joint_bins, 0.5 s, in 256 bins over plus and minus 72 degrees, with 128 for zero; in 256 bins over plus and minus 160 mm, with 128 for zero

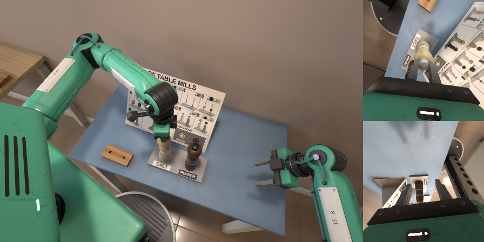R joints 73 71 -64 107 -63 95 -78, 482 -343 182, -22 45 -86, -90 -44 0, 60. L joints 95 19 -80 121 -80 97 -134, 397 0 211, -1 0 -100, 83 56 -1, 24. Torso joints 573. Base. Camera 158 -213 806, 46 28 -84, 57 -82 4

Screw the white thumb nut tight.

128 128 128 128 128 128 128 138 125 127 131 128 127 131 78 23 128 128 128 128
